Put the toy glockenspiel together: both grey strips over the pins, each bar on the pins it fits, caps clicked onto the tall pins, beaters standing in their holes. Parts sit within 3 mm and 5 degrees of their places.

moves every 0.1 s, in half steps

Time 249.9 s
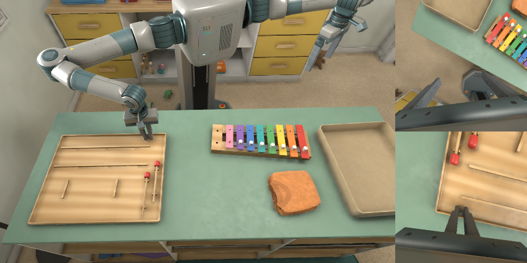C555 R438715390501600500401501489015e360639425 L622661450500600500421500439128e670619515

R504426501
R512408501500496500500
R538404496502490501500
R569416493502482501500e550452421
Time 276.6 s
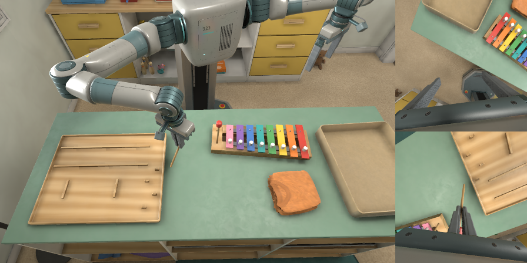C555 R478687366506599509417499556007e394624388 L623661450500600500421500439128e670619515

R568476561532528476500
R568476561530528473500
R568474561529530473500
R567474558529530471500
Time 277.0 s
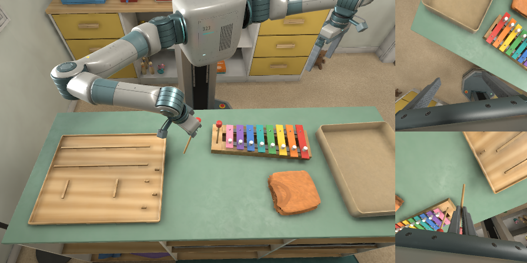C555 R490684376523594525427500569007e394625388 L623661450500600500421500439128e670619515

R567472558527530470500
R569472557527528470500
R570472555526528468500
R570472555524528467500
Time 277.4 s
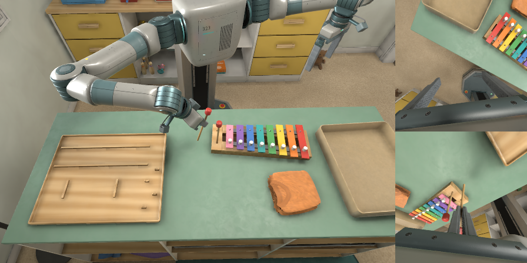C555 R502679386543584533440499580007e392628389 L623661450500600500421500439128e670619515

R568474553522528465500
R564486552520528466500
R560502546518526468500e479528515
R541524532511518476500e487522511
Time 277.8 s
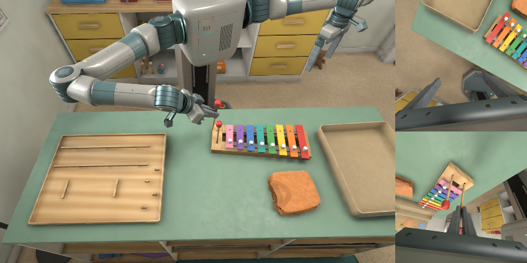C555 R513677394564569534454499589007e388633392 L623661450500600500421500439128e670619515

R524538519506510487500e493518504
R509532507502504494500e500516500
R501518502
hold
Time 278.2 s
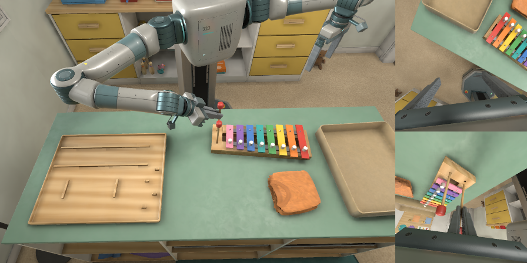C555 R516682396569564533458499591007e386635392 L623661450500600500421500439128e670619515

hold
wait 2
R501498504
R500498506498500499500
R500500508
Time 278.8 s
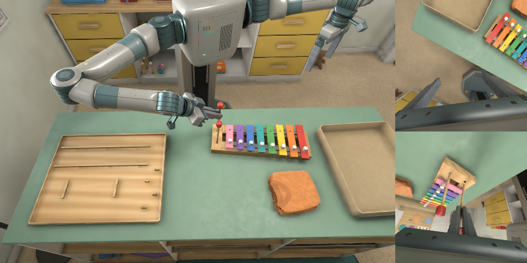C555 R516682396569564532458499591007e386635393 L623661450500600500421500439128e670619515

R500504506
R499508504498500499500
R499512502
R499514502
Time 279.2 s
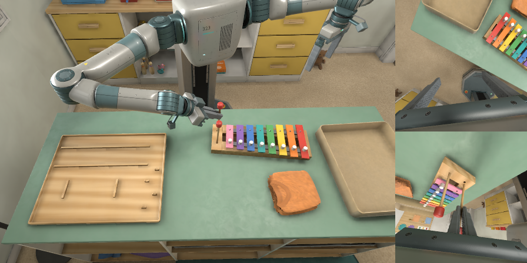C555 R516683397570564532458501591007e386636393 L623661450500600500421500439128e670619515

R499514502
R499512502
R498512501
R498512501
